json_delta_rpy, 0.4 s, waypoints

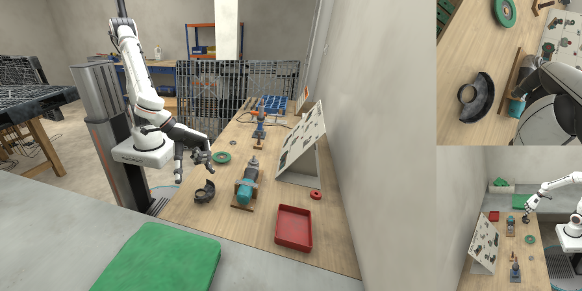R 457 -251 136, 41 -46 -79, 47 85 -26, 97, tips 21 -16 175, 22 142 178, 9 62 105, -14 57 94, -30 55 85. Base. Camera 721 -778 590, -28 82 -50, 95 31 -2

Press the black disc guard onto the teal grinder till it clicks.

{"arm": {"position": {"x": 1.7, "y": 22.3, "z": -26.5}, "rotation": {"roll": 0.3, "pitch": 2.7, "yaw": 21.0}, "thumb": {"thumb_x": -0.2, "thumb_y": 0.3, "thumb_z": 0.1}, "index": {"index_x": 0.2, "index_y": 5.9, "index_z": -1.7}, "middle": {"middle_x": 0.0, "middle_y": 0.2, "middle_z": 0.0}, "ring": {"ring_x": -0.1, "ring_y": -0.2, "ring_z": 0.4}, "little": {"little_x": 0.5, "little_y": -0.5, "little_z": 0.5}}, "base": {"forward": -0.1, "left": 0.1, "turn_left": 0.0}}
